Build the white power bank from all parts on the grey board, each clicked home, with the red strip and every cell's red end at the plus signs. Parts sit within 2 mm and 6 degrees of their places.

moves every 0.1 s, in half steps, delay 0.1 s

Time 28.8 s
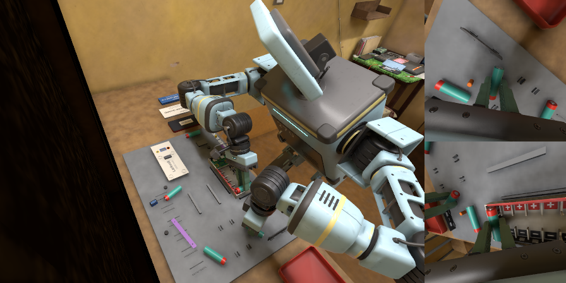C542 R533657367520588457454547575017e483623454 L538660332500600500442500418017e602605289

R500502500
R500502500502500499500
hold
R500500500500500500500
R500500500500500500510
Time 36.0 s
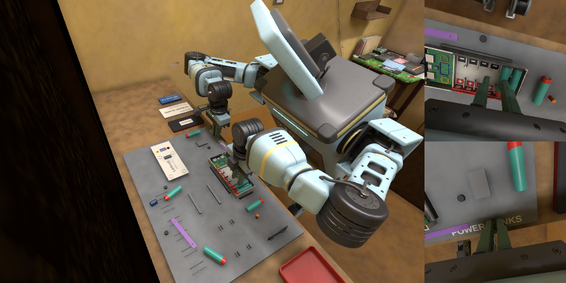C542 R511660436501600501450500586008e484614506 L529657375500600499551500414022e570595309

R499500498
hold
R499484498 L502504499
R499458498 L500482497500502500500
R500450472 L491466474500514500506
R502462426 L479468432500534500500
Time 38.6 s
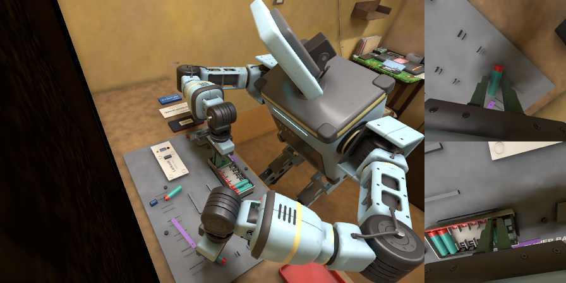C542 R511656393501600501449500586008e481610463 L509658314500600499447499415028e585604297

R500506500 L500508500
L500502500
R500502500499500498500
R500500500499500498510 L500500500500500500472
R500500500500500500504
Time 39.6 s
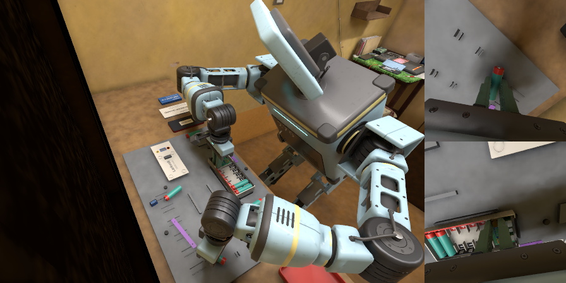C542 R511657393501600501449500586012e481611463 L509660314499600500447499415017e585606297

R500484500
R498490501
R495498509
R490504516
R493506513
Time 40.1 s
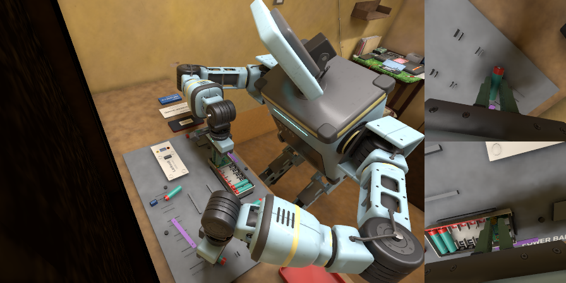C542 R510654395501600501449500586012e481610464 L509660314499600500447499415017e585606297

R498508504
R500516500
R500524500
R500524500
hold
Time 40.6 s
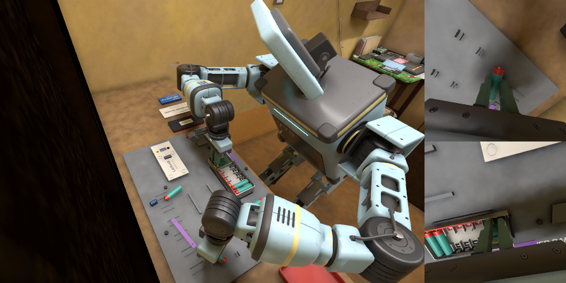C542 R510656396501600499449501586012e480611466 L509660314499600500447499415017e585606297

hold
hold
hold
L497500497
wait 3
R500500500 L499502498
R493478495503498500516 L499498498
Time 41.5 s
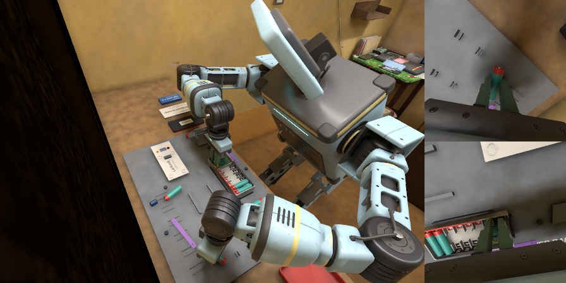C542 R510656396501600499449501586012e480611466 L509660313499600500447499415017e585606297

R468468470501492502500 L499474498
R442474444500486500500 L501450504500504500500
R426486428500482500500e511486453 L507452528497524500500
R421496425500482500500 L516466551493548498500
R420500423501480502500 L520482566492560496500
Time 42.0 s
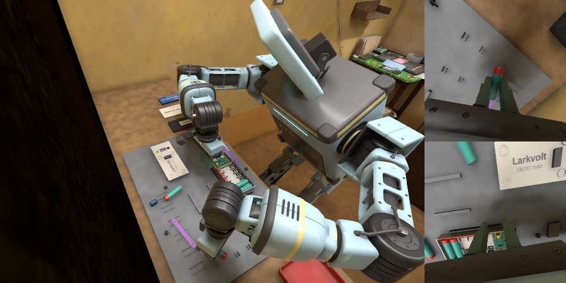C542 R499650385502600500441501581028e482608458 L509652316499600499441499419017e585603297

R420500423500480503500 L521492570492566496500
R425500430498482501500 L521500570492568496500
R435500439498484501500 L520500572492568493500e483486514
R455504457500488503500 L521500573494566492500
R470508473500494503500 L521500573492566491500
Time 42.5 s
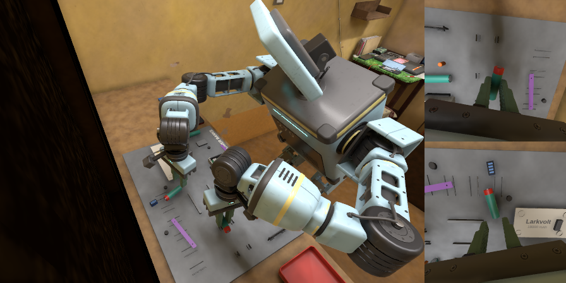C542 R479650366502600501428501570028e489607440 L515650334500600491405497469017e581600300

R484506487 L521500570492566491500
R496502495498498501500 L521500573492566491500
R500500500 L522498572491566489500
L522498572493566488500
L521500573493564488500
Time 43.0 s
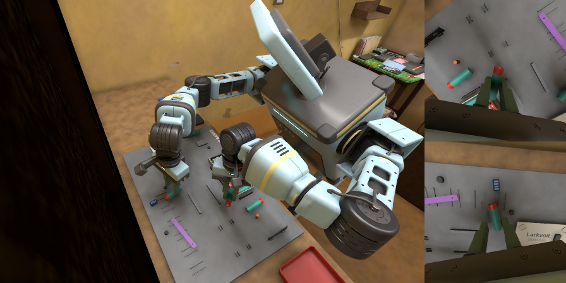C542 R475651362501600500426501567028e491608436 L521650354500598483405506531017e573598306

L521500570491564486500e462488541
L519500567493560485500e465468549
L518500560494554487500e472464545
L513508541495538491500e478482536
L508514522498522494500
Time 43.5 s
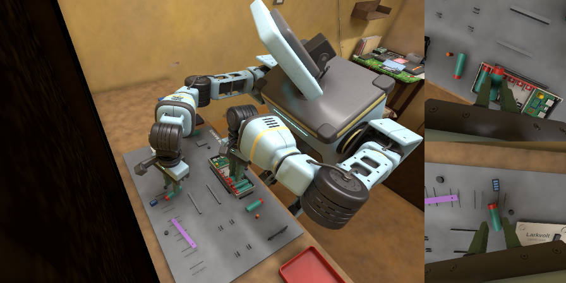C542 R475651362501600500426501567028e491607436 L526650373500597475439520577017e563592318

L503512510
hold
L500500500500500500500
hold
R499502498
R499516498 L502508499499500498500
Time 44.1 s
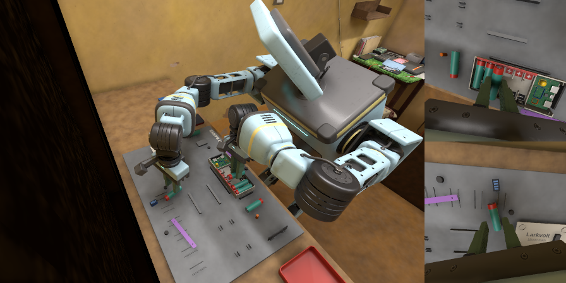C542 R475651362501600500426501567028e491608436 L527652376501597474448522582017e561592321

R500530500 L503514497
R500536500499502498500 L502518499500500497500
R500532500 L500516500
R500520500e498504501 L503512500
R500510500500498500472 L505510503
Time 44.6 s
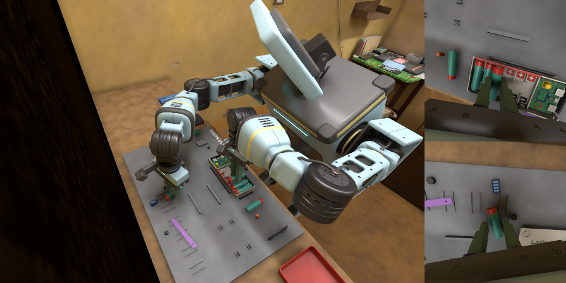C542 R475658362502600500427501568028e491612436 L528655375502597474448523582017e560594320

L504508502505500493500
L500506500509500485500
L499506498509498485500
L500504500507498489500
L500502500
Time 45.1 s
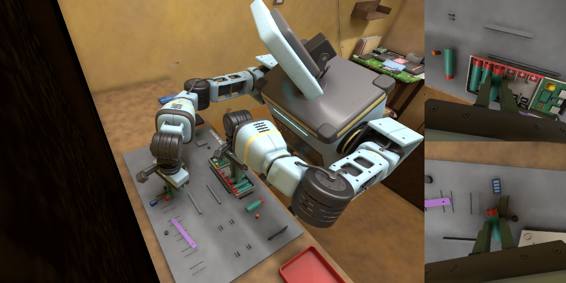C542 R475660362502600500426502567017e491611437 L528657376510597479450523583017e560598320

hold
hold
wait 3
L501500502
hold
hold
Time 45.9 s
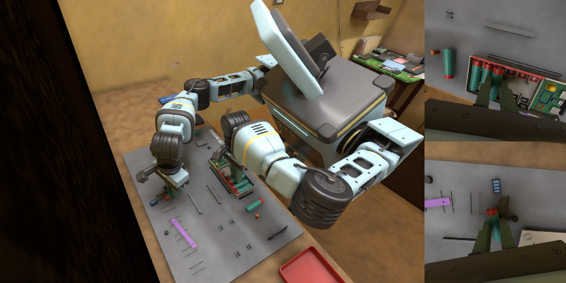C542 R475660362502600500426502567017e491611437 L528658376512597480450523583017e560598320

hold
L500500500500500500510
L500500500500500500505
hold
hold
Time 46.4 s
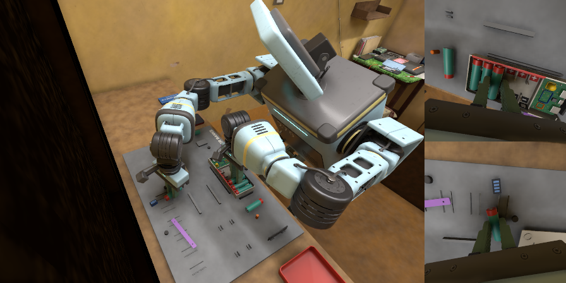C542 R475660362502600500426502567017e491611437 L529658376512597480450523583022e560598320

L498496501
L498486504
L493482508505500503500
L490486513518500509500
L489496514524500514500
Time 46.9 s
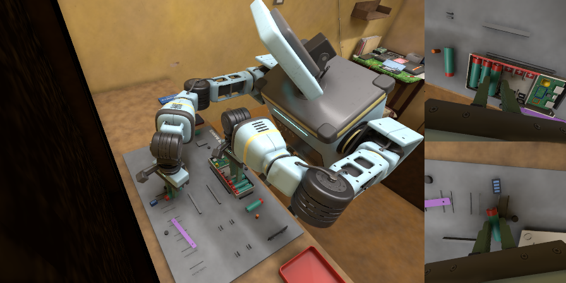C542 R475660362502600500426502567017e491611437 L528655377510598484449519584022e560597320

L493508511525500515500
L497516505520500512500
L498524501
L498528501
hold
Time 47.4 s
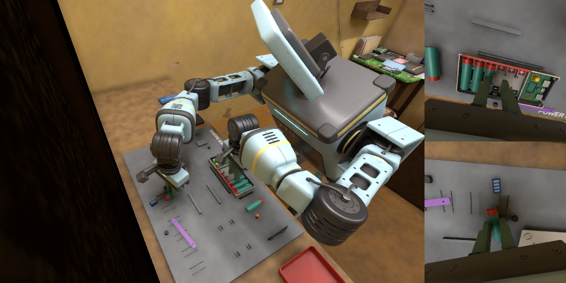C542 R475660362502600500426501567017e491611437 L526656379500600499448501586023e565602313

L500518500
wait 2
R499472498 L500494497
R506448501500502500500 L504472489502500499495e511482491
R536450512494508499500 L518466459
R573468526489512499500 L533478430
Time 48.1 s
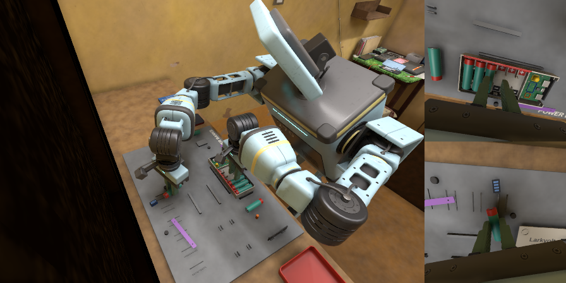C542 R475654362502600500426502568017e491609436 L526654378501600499449501586021e566600312

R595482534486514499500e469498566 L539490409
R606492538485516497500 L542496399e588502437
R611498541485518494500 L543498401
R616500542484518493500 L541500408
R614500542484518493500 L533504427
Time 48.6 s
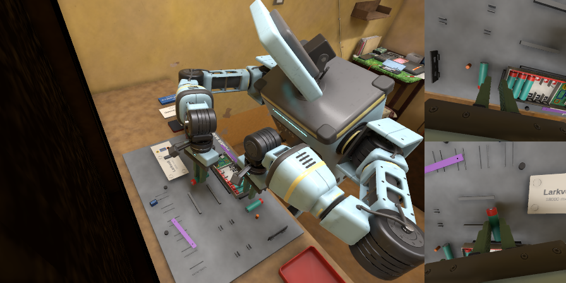C542 R499649371501599487437511577017e484609452 L537651355501600500449500586017e587601296

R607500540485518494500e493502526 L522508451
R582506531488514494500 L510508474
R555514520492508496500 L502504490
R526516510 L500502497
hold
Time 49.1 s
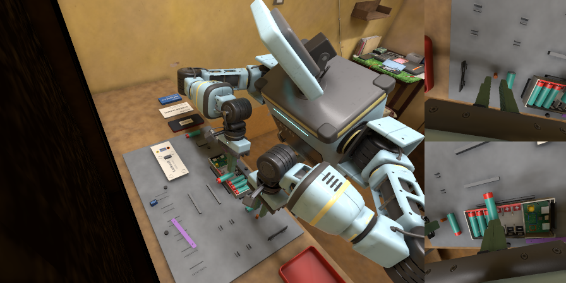C542 R523650380502597475448523583000e482611458 L542652343501600500449500586017e599603291

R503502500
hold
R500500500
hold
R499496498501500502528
